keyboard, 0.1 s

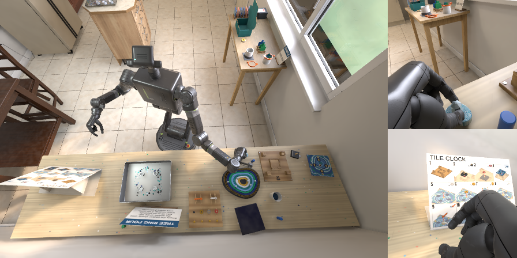R -710 978 415, 28 72 -63, -56 -41 -72, 14, tips 15 26 125, 15 67 125, 7 43 74, -10 40 66, -21 39 59. L 372 1124 298, 57 82 10, -13 21 -97, 3, tips 16 -34 124, 16 -59 125, 6 -43 72, -10 -40 64, -21 -39 57. Base. Camera 1154, -2 91 41, 100 2 0

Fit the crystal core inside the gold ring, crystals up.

L> r4 x3 thumb 0 -1 -1 index 0 2 -1 middle 0 0 -1 ring 0 0 -1 little 1 -1 -2
